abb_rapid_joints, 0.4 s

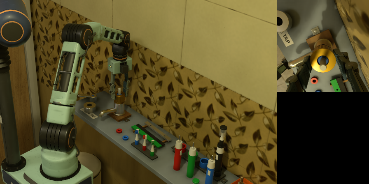R joints -31 32 -13 86 8 63 121, 534 204 123, 0 1 -100, 96 -26 0, 51. Torso joints 286. Base. Camera -740 -1078 1181, 64 58 -50, 69 -73 3
MoveAbsJ [-30.5,31.6,-12.7,85.9,8.2,63.1,121.2], vmax, fine, tool0;
g_MoveTo 50.6;
Set_torso [285.9];
Set_base [0.0,0.0,0.0];

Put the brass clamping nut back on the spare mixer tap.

MoveAbsJ [-30.8,31.9,-13.6,85.8,8.6,63.4,124.6], vmax, fine, tool0;
g_MoveTo 37.9;
